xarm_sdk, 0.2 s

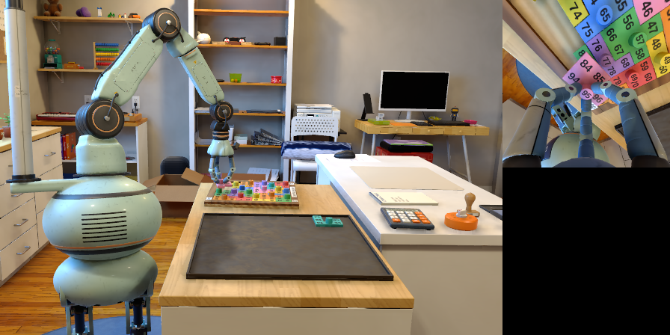R 99 -411 796, -1 1 -100, -100 -8 1, 16, tips 0 -16 147, 15 9 147, -13 8 146. Base. Camera -1521 -6 1197, 93 -30 -21, -30 -95 2
arm.set_servo_cartesian([99.0, -410.9, 795.7, 179.5, 0.8, -85.1])
arm.set_gripper_position(96)
arm.move_thumb(0.0, -16.0, 147.1)
arm.move_index(14.6, 8.8, 147.1)
arm.move_middle(-13.0, 7.6, 146.1)
base.move(0.0, 0.0, 0.0)

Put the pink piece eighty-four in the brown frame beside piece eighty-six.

arm.set_servo_cartesian([141.4, -423.0, 792.7, 179.8, 0.4, -91.7])
arm.set_gripper_position(8)
arm.move_thumb(0.0, -8.9, 144.2)
arm.move_index(7.1, 2.3, 143.1)
arm.move_middle(-7.5, 4.1, 143.1)
